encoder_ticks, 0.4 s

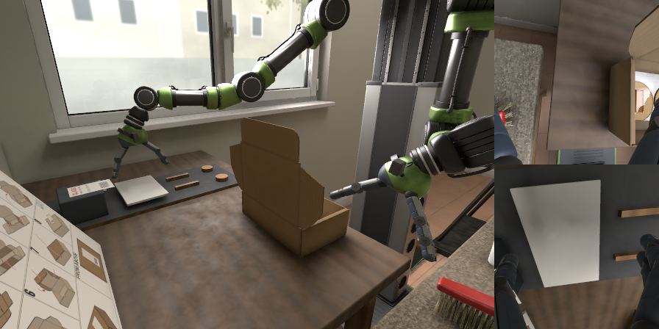R joints 19 45 47 13 -59 157, 736 -426 97, -8 1 -100, -100 -1 8, 126, tips 0 -85 140, 12 84 141, -12 84 141. L joints 27 -12 120 59 -98 66, 469 254 114, 56 -13 -82, -2 -99 15, 126, tips 0 103 127, 12 -103 129, -12 -103 129. Torso joints 648. Base. Camera 926 488 410, -54 -77 -34, -82 57 -2
2264,2563,2579,2201,1377,3834,126,0,-85,140,12,84,141,-12,84,141,2355,1911,3418,2715,936,2794,126,0,103,127,12,-103,129,-12,-103,129,648,0,0,2048

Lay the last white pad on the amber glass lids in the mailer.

2265,2535,2600,2216,1419,3820,126,0,-82,142,12,81,142,-12,81,142,2355,1911,3417,2715,936,2793,126,0,103,127,12,-103,129,-12,-103,129,648,0,0,2048
